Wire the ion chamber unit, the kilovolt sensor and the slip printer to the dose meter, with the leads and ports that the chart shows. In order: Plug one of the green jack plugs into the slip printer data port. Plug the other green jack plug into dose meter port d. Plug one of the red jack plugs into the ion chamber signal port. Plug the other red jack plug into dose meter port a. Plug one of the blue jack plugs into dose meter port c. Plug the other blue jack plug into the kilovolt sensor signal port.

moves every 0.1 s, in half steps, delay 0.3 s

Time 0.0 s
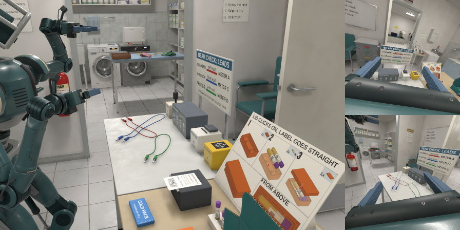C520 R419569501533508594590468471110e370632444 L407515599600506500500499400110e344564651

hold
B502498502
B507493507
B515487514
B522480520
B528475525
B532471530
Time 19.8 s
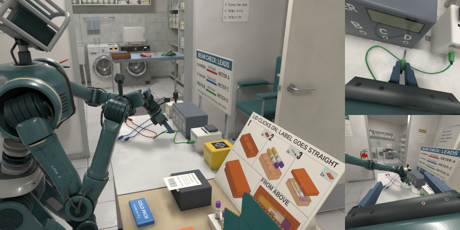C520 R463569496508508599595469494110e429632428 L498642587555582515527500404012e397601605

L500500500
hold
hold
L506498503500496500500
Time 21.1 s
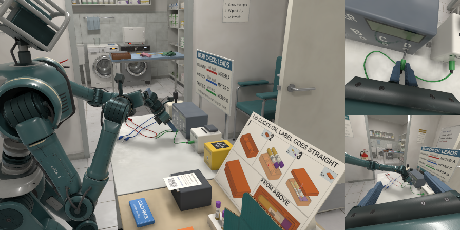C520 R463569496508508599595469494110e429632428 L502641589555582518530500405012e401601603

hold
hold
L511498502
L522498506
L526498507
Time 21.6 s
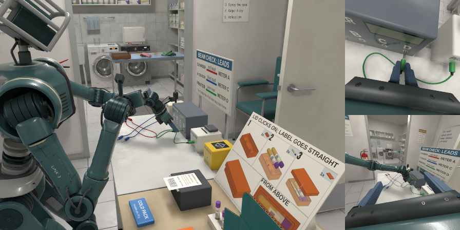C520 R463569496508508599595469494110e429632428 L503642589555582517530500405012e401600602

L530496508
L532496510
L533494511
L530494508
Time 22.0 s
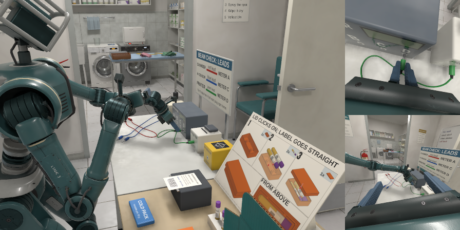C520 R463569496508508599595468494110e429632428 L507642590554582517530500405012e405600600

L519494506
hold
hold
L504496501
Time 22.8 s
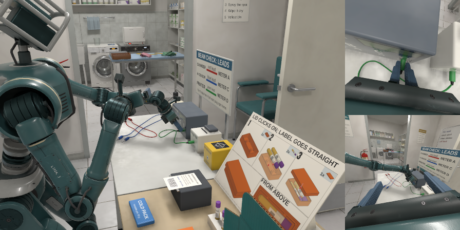C520 R463569496508508599595469494110e429632428 L509642591555582517530500405012e407599599

hold
L499498499500500500521
hold
hold
L499502501
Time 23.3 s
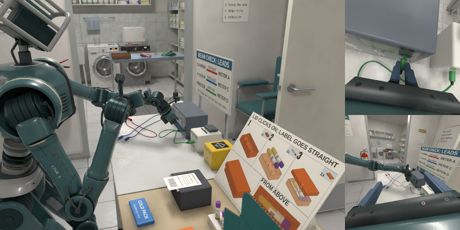C520 R463569496508508599595469494110e429632428 L509642591555582517530500405016e406600599

hold
hold
hold
hold
L483484501500496500500
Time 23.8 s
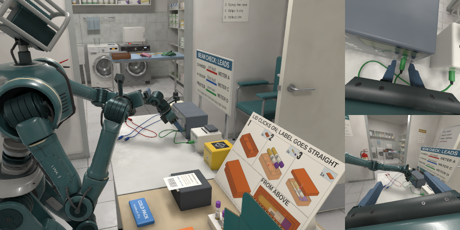C520 R463569496508508599595469494110e429632428 L509641591555582517530500405033e406600599

L465466506500490500500
L444458520500474500500
L430460536500456500500
L420468552500442500500
L417478562500436500500
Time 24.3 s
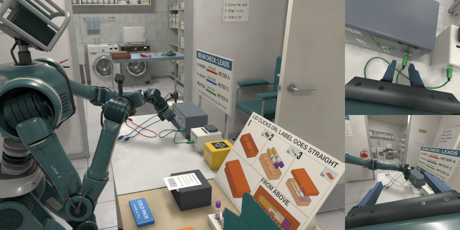C520 R463569496508508599595469494110e429632428 L502636593553581523539500408033e402599603

L417486568500432500500
L418492569501432501500e477480522
L420496573501432501500e482460529
L423498576501430501500e483452531
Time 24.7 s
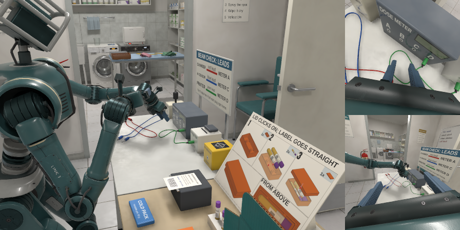C520 R463569496508508599595469494110e429632428 L485630605539581544575499434033e394598608

L423502576501430501500e487454526
L423504576501432501500e484458523
L423506576501434501500e483464519
L423510576501434501500e484474515
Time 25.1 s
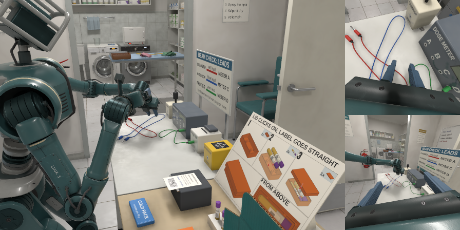C520 R463569496508508599595469494110e429632428 L468630621512581558598500480033e390589614

L424516575500432500500e486488509
L429520573500434500500
L435526566501444501500
L445532555501454501500
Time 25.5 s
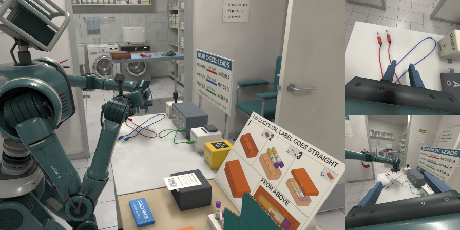C520 R463569496508508599595469494110e430633428 L451632637483580557596499530033e386584617

L461532540500472500500
L476528527500488500500
L489520515
L497512506
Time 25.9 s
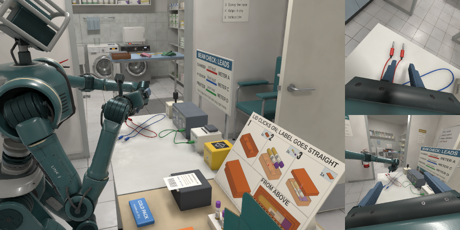C520 R463569496508508599595469494110e430632428 L439638649464580548580500560033e384585618

L499504501
L500502500500500500500
L500500500
hold
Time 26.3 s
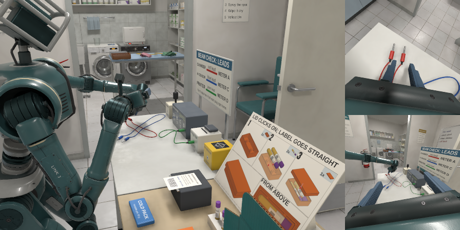C520 R463569496508508599595469494110e430632428 L437641651463580548579500561033e383586618

hold
L489508515500500500493
L480518528
L480530528
L487538518
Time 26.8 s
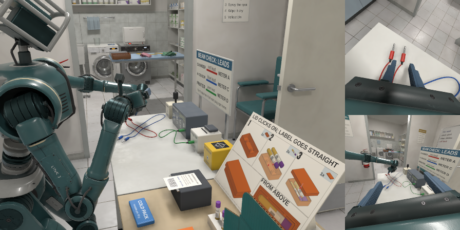C520 R463569496508508599595469494110e429632428 L437641651463580548579500561033e383586618

L492532509
L496520504
L499510501
hold
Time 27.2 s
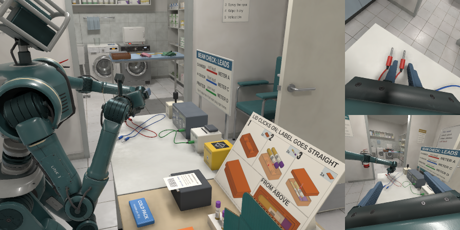C520 R463569496508508599595469494110e430632428 L433648656463580548579500561026e381587618

hold
L500500500500500500474
hold
hold
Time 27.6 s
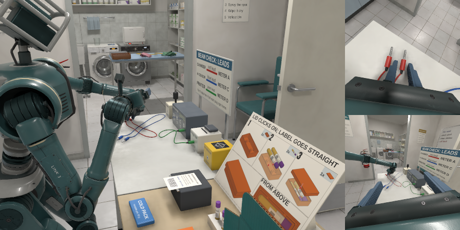C520 R463569496508508599595469494110e430632428 L433650657463580548579500561026e381588617

hold
hold
hold
L504478501500506500500
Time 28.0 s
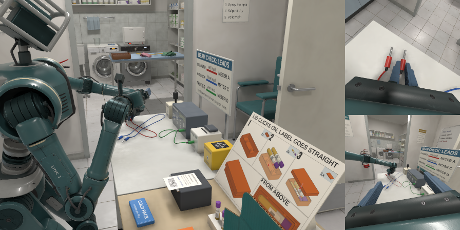C520 R463569496508508599595469494110e430632428 L433650657463580548579500561012e381588617

L509460502500516500500
L516456503500532500500
L521464503500548500500
L531472504500558500500
L539480508500562500500
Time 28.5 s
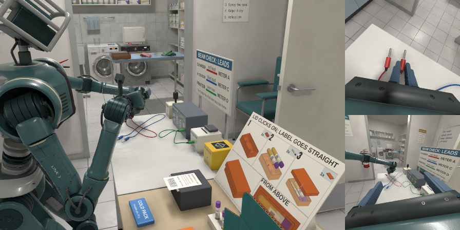C520 R463569496508508599595469494110e430632428 L434644657467580551584500554012e378585619

L543486509500564500500
L544492508499566499500
L546496506499566499500
L547500508500564500500
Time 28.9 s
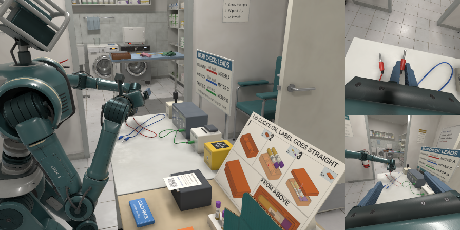C520 R463569496508508599595469494110e429632428 L441639658491580560599500514012e372581621

L547502508501564499500
L546502509500564497500
L546502509499566499500
L546502509500566500500
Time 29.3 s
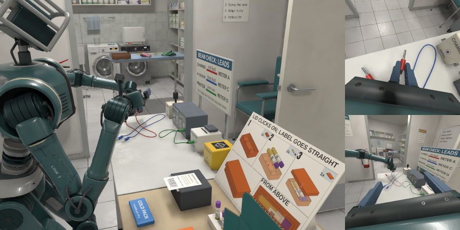C520 R463569496508508599595469494110e429632428 L452638660520580557594501465012e367578622

L547504508500564500500
L547506508500564497500
L543508509500558497500
L537510509501548499500
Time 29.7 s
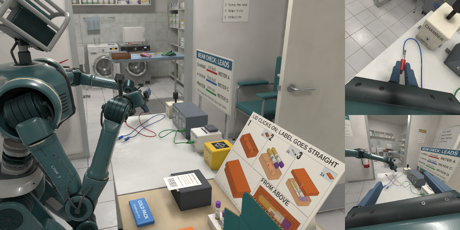C520 R463569496508508599595469494110e430632428 L461639662544580540567501425012e367578622

L536510508503534500500
L534510507501520499500
L524506506500508500500
L513502504
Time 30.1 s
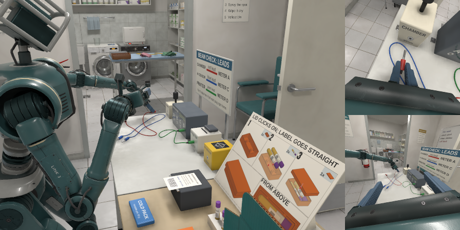C520 R463569496508508599595469494110e430632428 L471641664557580519531500405012e374582621

hold
hold
hold
L509498508500500503500
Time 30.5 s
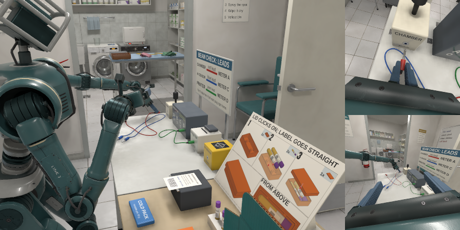C520 R463569496508508599595469494110e430632428 L475642665558580517528500404012e379583619

L516494512500502503500
L520496507500502503500
L517498505
L516500503
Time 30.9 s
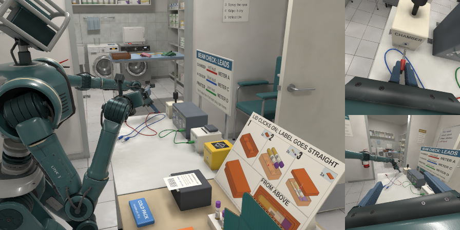C520 R463569496508508599595469494110e429632428 L476642666557581516527500404012e382583619

L512500505
L509500502
L504498501
hold
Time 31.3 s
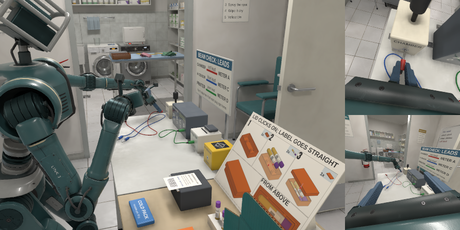C520 R463569496508508599595469494110e430632428 L479642667556581516527500404012e388584617

hold
L512498505
L522498509
L527498509
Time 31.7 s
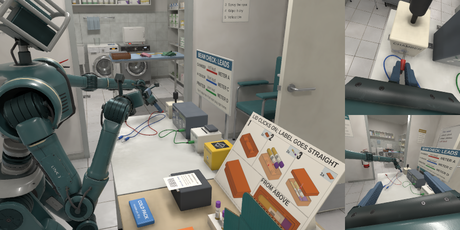C520 R463569496508508599595469494110e430632428 L480642667556581516527501404012e388584617

L532494510
L535494512
L537492512504498493500
L536492511
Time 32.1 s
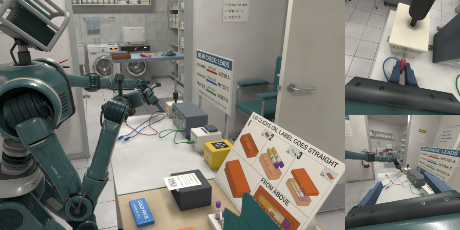C520 R463569496508508599595468494110e429632428 L483642668555582515526500403012e397583613

hold
hold
hold
L506494503
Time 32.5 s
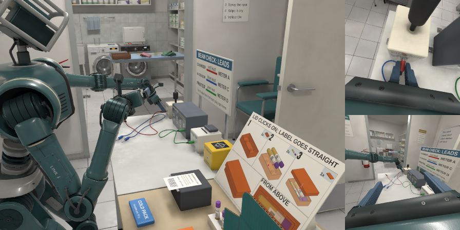C520 R463569496508508599595468494110e429632428 L486642669554583514526499404013e405582609

L497496500
L496496499
hold
hold
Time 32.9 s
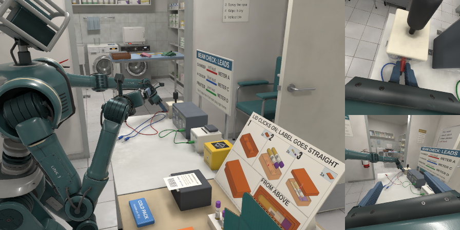C520 R463569496508508599595469494110e430632428 L487642669555582515527500404012e401583611

L499498501500500500521
L500498500
hold
hold
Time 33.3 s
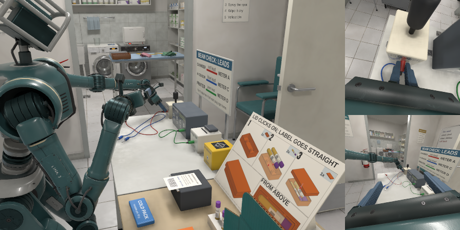C520 R463569496508508599595469494110e430632428 L487642669557581516527500404012e400583611

L499502501
hold
hold
hold
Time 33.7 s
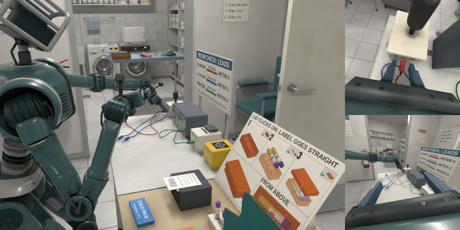C520 R463569496508508599595469494110e429632428 L487642669557581516527500404033e400583611

L486482495500498500500
L470466489500492500500
L452464484499476501500
L451470477499460501500
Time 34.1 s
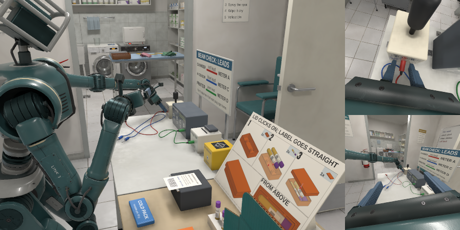C520 R463569496508508599595469494110e429632428 L486640669557581516528500404033e397583613

L448474474499450501500
L445478472499442501500
L442482472499436501500
L440488470500432500500
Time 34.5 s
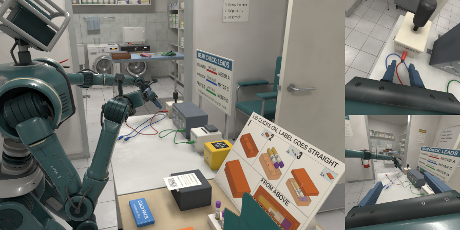C520 R463569496508508599595469494110e429632428 L476633665550581531552501414033e379578621

L438492471500432500500
L436494469499432501500
L438498468499432501500
L439502466499432501500
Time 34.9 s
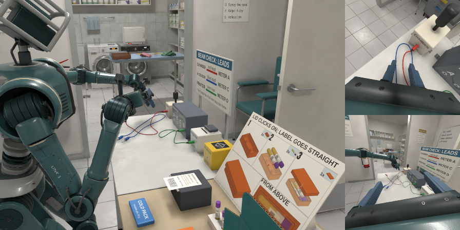C520 R463569496508508599595469494110e429632428 L463630658531581551586500448033e372576622

L438506468499432501500
L438508471500432503500
L438512471500432503500
L438518473499432501500e514506496
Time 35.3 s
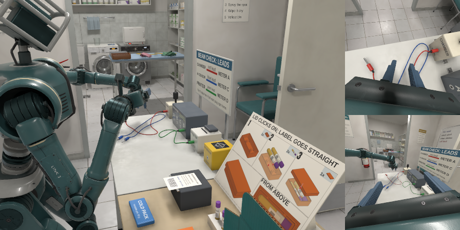C520 R463569496508508599595469494110e429632428 L449630651503581559600499496033e373577622

L442524480499436501500
L450528487499444501500
L461534492499460501500
L472534501499476501500
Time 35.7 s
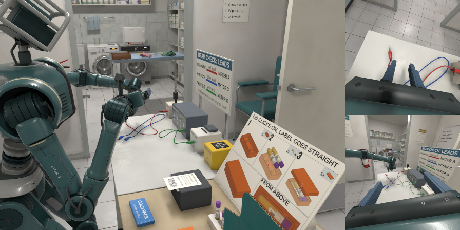C520 R463569496508508599595469494110e430632428 L436633645475581553590499543033e376579621

L483528504499488501500
L492516503500494500500
hold
L499502501
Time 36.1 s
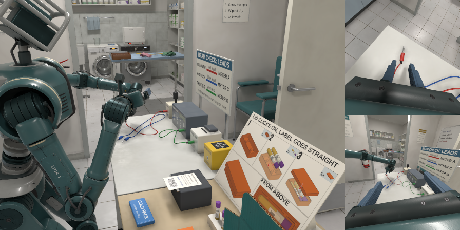C520 R463569496508508599595469494110e430632428 L430640645464581546579500561033e376582621

hold
hold
L500502503500500500493
L492508515500502500500
L483518525
